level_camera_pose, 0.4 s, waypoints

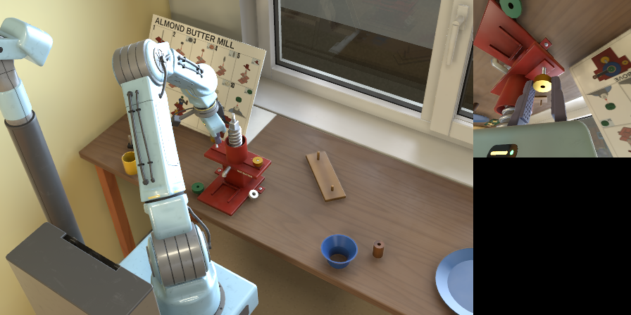R -149 1148 1329, 11 99 5, -42 0 91, 27. Camera 1295, -5 68 73, 100 7 0
R463787582511599505458500591027

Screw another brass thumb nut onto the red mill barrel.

R463789582511599505458500591000
